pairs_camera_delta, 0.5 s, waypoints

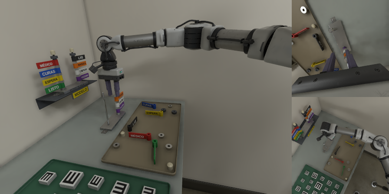R -154 -18 681, 5 92 39, -91 -11 40, 33. Camera 381, -5 -92 -38

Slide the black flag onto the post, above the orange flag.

position x=+79 y=+101 z=-72 rotation rx=-0.6 ry=-5.0 rz=-1.9
